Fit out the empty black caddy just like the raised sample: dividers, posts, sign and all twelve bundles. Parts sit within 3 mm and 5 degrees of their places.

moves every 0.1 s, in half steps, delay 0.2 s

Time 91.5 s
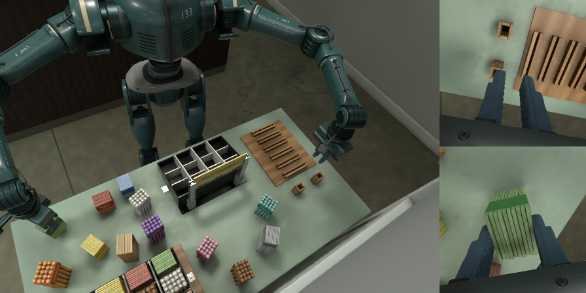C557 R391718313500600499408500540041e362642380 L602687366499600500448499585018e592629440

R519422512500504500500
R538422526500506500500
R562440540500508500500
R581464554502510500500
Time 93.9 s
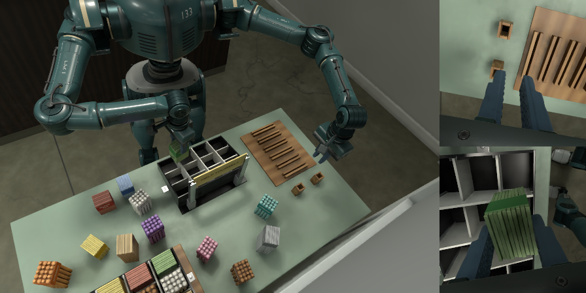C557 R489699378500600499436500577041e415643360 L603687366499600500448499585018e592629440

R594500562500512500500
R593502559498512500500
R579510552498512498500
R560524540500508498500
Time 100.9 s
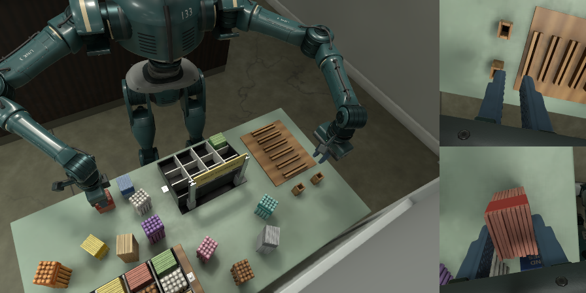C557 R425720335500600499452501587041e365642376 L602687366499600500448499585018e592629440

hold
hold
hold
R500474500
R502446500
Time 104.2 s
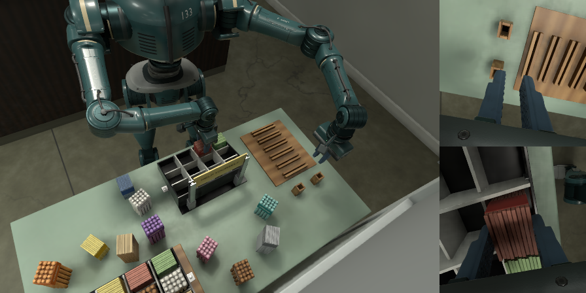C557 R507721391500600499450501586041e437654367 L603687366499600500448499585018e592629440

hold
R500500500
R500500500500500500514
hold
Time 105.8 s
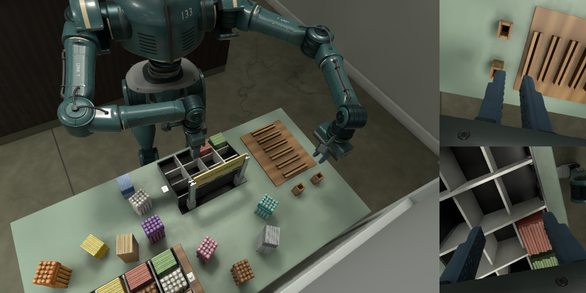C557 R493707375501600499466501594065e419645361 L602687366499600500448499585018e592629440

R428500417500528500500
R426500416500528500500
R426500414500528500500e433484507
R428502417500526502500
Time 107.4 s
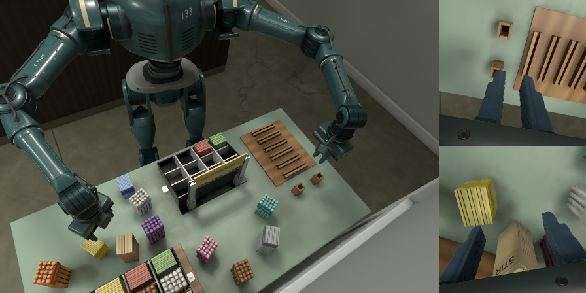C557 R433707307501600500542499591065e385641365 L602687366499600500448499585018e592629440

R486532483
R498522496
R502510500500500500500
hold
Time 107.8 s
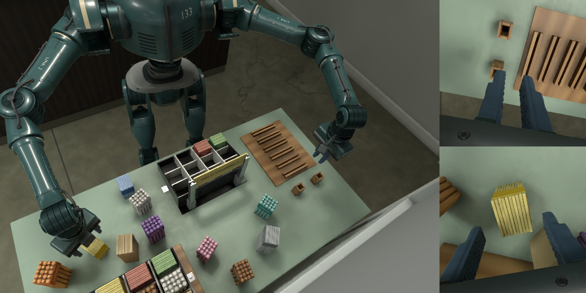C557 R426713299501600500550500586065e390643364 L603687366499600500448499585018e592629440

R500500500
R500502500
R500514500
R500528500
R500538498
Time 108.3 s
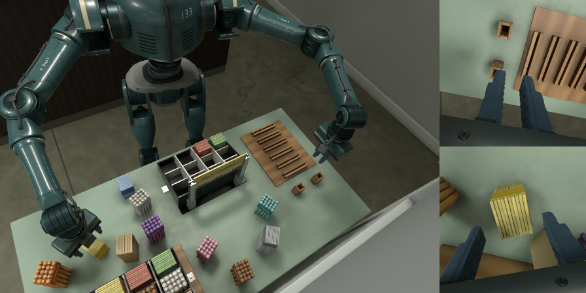C557 R426714299501600500550500586065e390644364 L603687366499600500448499585018e592629440

R500540500
R502534500
R500526500
R500514500
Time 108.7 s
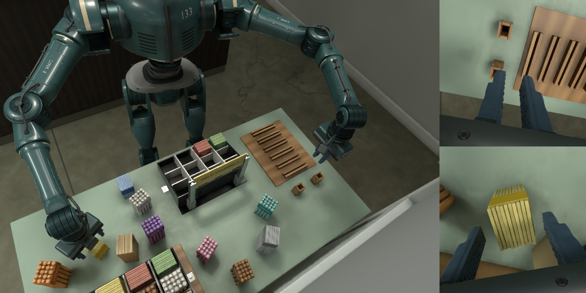C557 R426721299501600500550500586065e392647364 L602687366499600500448499585018e592629440

hold
hold
R500500500500500500472
hold
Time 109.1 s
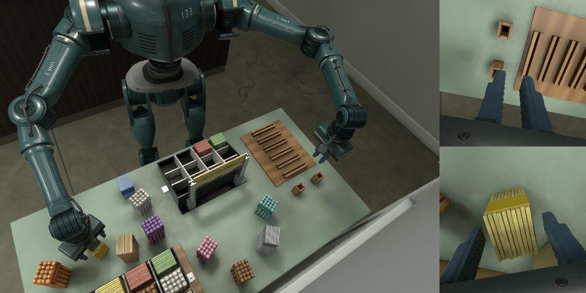C557 R426724299501600500550500586065e394649364 L602687366499600500448499585018e592629440

hold
hold
hold
hold
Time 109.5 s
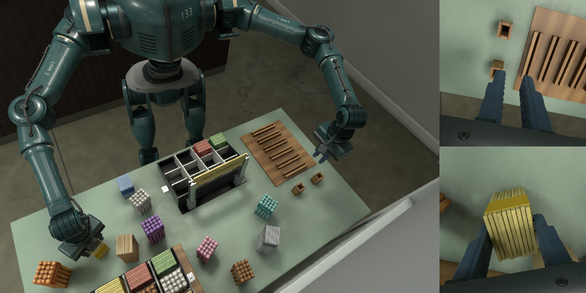C557 R426724299501600500550500586042e394649364 L602687366499600500448499585018e592629440

R500498500
R500488500500500500495
R500478500
R500470500
R500468500
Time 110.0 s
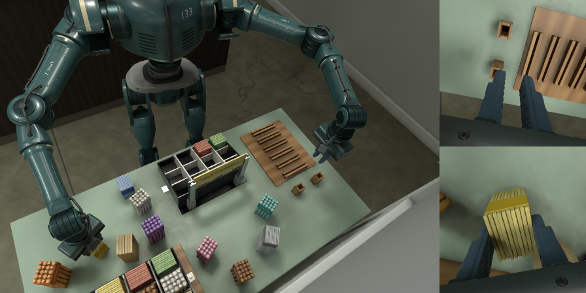C557 R427722299501600500550500586041e393648364 L602687366499600500448499585018e592629440

R498478500
hold
hold
hold
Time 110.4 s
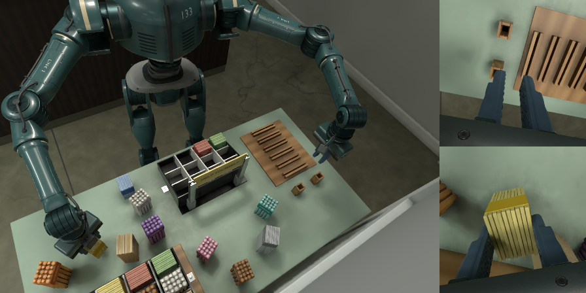C557 R426718299501600500550500586041e391646364 L602687366499600500448499585018e592629440

R500474500
R502446500
R504418502
R507410511500496500500
R523416530500488500500
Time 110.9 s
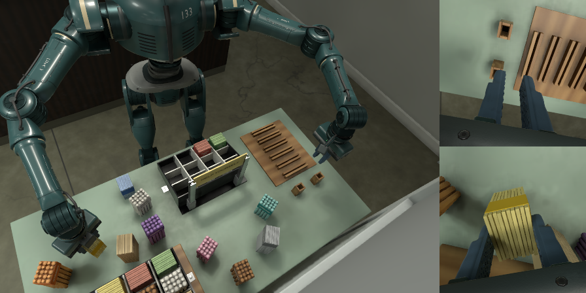C557 R427712299501600500550500586041e390643364 L602687366499600500448499585018e592629440

R541434552502482500500
R555462572502476502500e479480508
R564486583502470500500e485486505
R568500589502468500500
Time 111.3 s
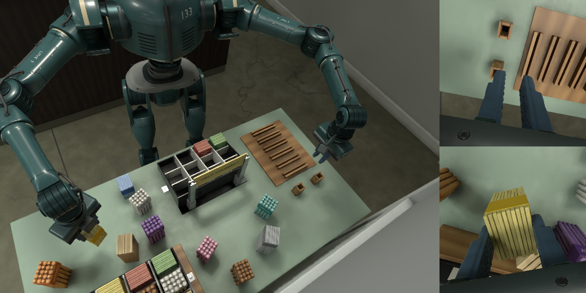C557 R431695305501600499544500590041e384636365 L602687366499600500448499585018e592629440

R568504587502468500500
R568504587502468500500
R570506589502468498500
R570504589500468498500
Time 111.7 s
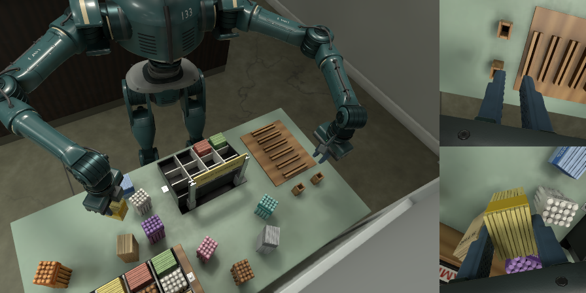C557 R445693322500600499523501597041e383634365 L602687366499600500448499585018e592630440

R568504587500470500500
R568504585502470500500
R568504587502468500500
R566502587502468500500
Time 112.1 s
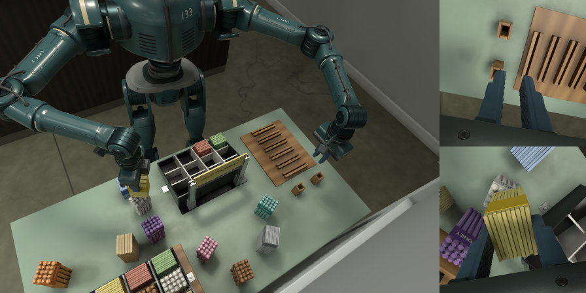C557 R459694341500600499500501600041e387636363 L602687366499600500448499585018e592629440

R566502587500468500500
R568502585500468500500
R568504585500468500500
R568504585502470498500
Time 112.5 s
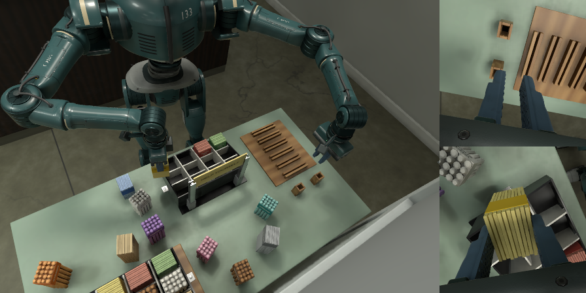C557 R474695360500600500476500597041e398637360 L602687366499600500448499585018e592629440

R564508583502472498500
R546528561500478500500e558510502
R527552535500486500500
R511568515
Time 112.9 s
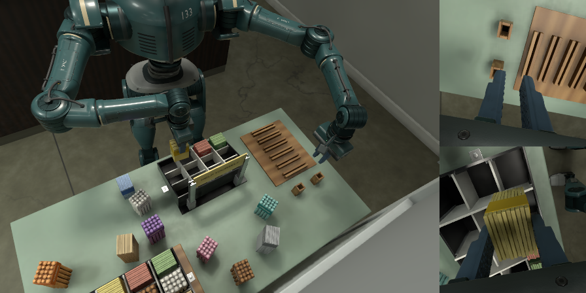C557 R489697380500600500453500588041e418640360 L603687366499600500448499585018e592629440

R504576504
R500576500
R500572500
R500556500
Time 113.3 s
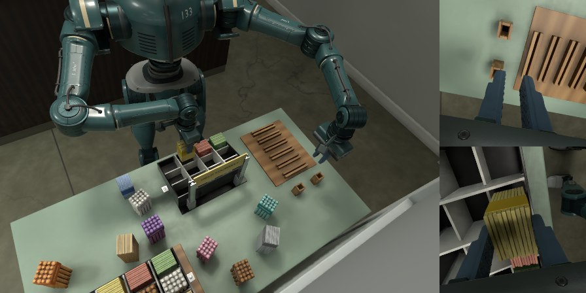C557 R492709382500600500450500587041e420645361 L602687366499600500448499585018e592629440

R500538498
R500516498
hold
R500500500
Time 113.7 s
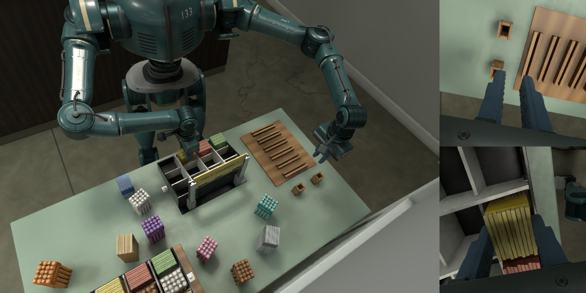C557 R492722382500600500450500587041e421652363 L602687366499600500448499585018e592629440

hold
R500500500500500500514
hold
hold
hold
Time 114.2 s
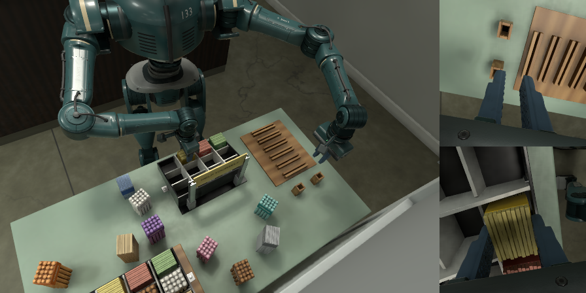C557 R492722382500600500450500587042e421652363 L602687366499600500448499585018e592629440

R498496500
R496476498
R491456493500500498521
R470452481502500496500
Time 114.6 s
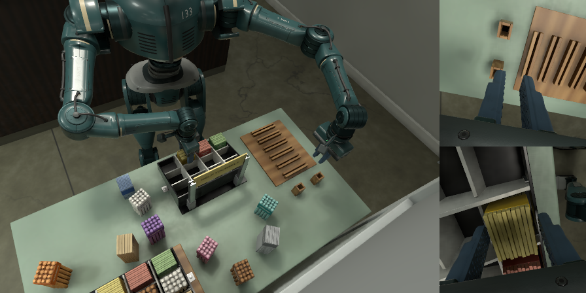C557 R492722382500600500450500587055e420651362 L603687366499600500448499585018e592629440

R443458466505500492500
R424472454505500490500
R419482450505502490500
R417490450507502491500
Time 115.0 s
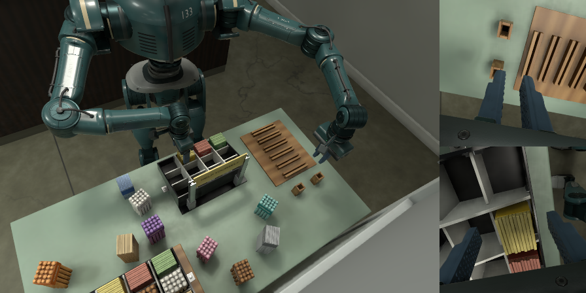C557 R485713378503600501450500587076e411647361 L603687366499600500448499585018e592629440

R419490450507500491500
R419490450505500490500
R417490450505502490500
R417492450507502491500
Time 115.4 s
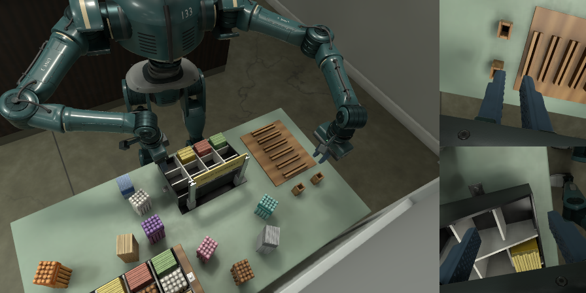C557 R466710366511599506450501587076e382643366 L603687366499600500448499585018e592629440

R417492448505502490500
R424502452505500490500
R437512462505500492500
R460524476
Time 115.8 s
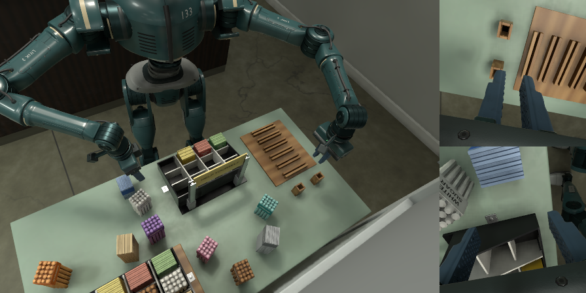C557 R450708356518598509451501587076e369641373 L602687366499600500448499585018e592629440

R485528490
R498520498
R500508500
hold
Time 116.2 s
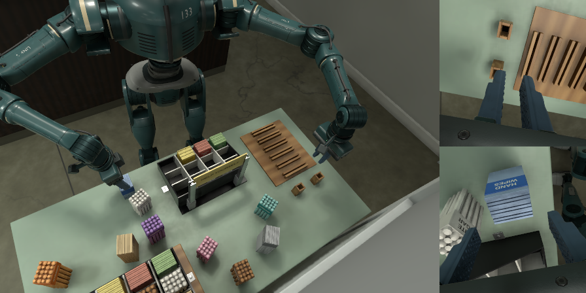C557 R441713351521597511451501587076e364642378 L602687366499600500448499585018e592629440

hold
R500522500e504500496
R500544500
R500550498
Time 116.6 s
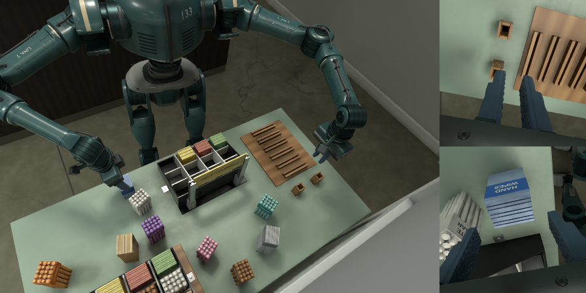C557 R441715351521597511451501587076e364642377 L602687366499600500448499585018e592629440

R500542498
R500524500
hold
hold
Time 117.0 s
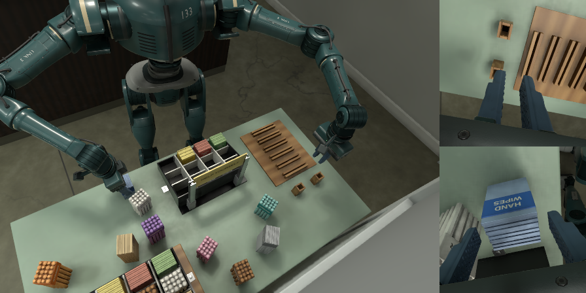C557 R441723350521597511451501587076e366644377 L602687366499600500448499585018e592629440

R500500502500500500472
hold
hold
hold
hold
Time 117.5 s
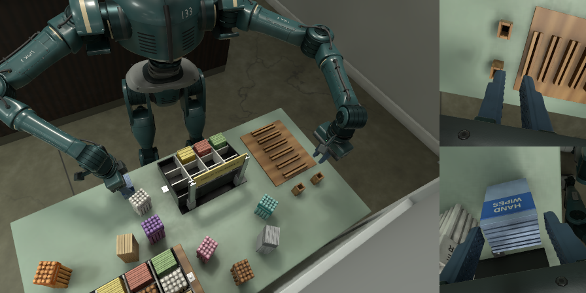C557 R441723351521597511451501587063e366645377 L602687366499600500448499585018e592629440

hold
R500498500
R500488500500500500495
R500478498
R500470498
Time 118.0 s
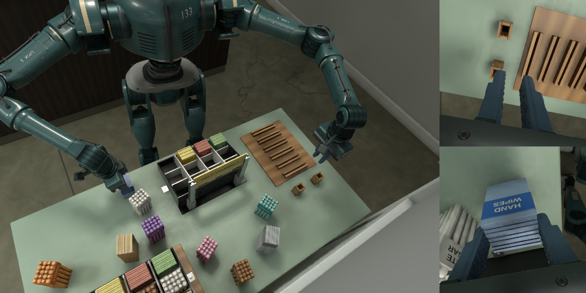C557 R441723351521597511451501587052e366644377 L602687366499600500448499585018e592629440

R500470500
R500480500
R500492500
hold
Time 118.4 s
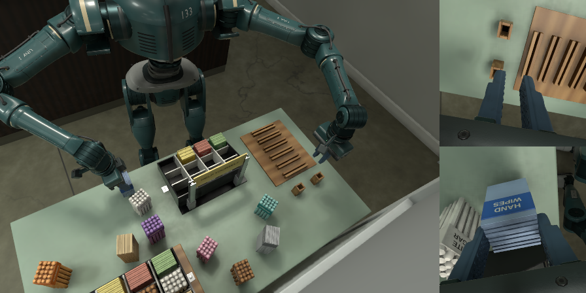C557 R441718351521597511451501587052e365643377 L602687366499600500448499585018e592629440

hold
R504476500500504500500
R508456505500510500500
R519458510500522500500
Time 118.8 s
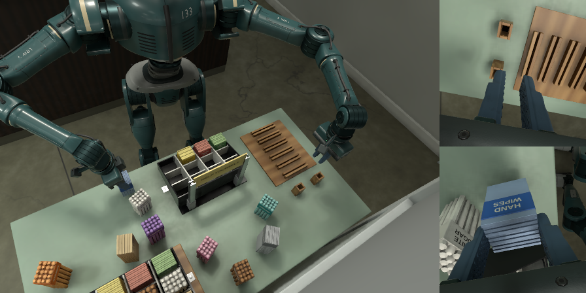C557 R441717351521597511451501587052e364642377 L602687366499600500448499585018e592629440

R528476517500532500500
R532486519500538500500
R532490519500538500500
R532490519502538500500
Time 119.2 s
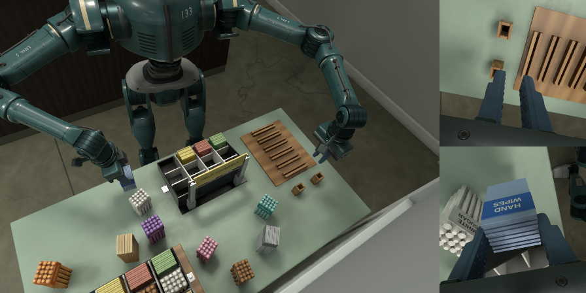C557 R444709353523597508465501594052e364640377 L602687366499600500448499585018e592629440

R532490519502538500500
R532488519500538500500e515498487
R532488519500540500500e517496486
R532488519500540500500
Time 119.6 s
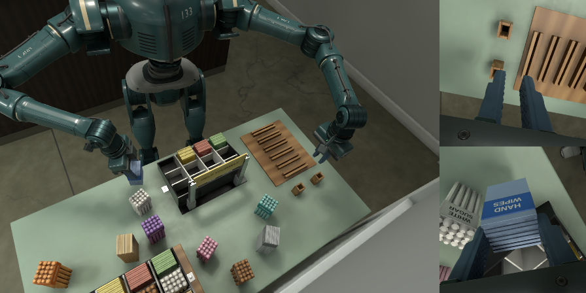C557 R452707357524597501496500600052e367641375 L602687366499600500448499585018e592629440

R532490519500538500500
R530490519500538500500
R530490519500540500500
R530488519500540500500
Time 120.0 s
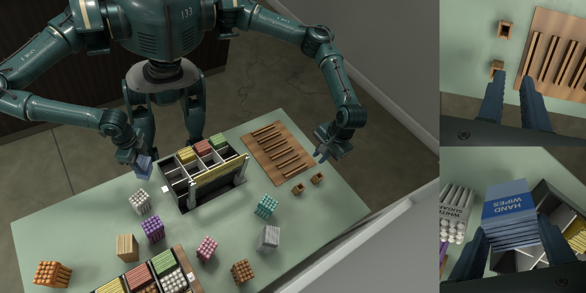C557 R459704361523597494524501597052e372641371 L602687366499600500448499585018e592629440

R530488519500538500500
R530490519500538500500
R530490519500538500500
R530488519500540500500e544504480
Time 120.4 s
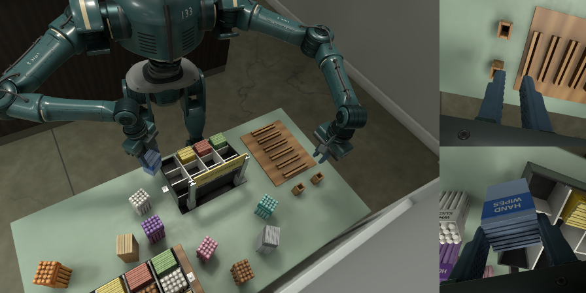C557 R464702365521597488548500588052e378643369 L602687366499600500448499585018e592629440

R530488517500540500500e550502481
R530490517500538500500e552506483
R530492519500538500500e552510485
R524504516500532500500e545514490
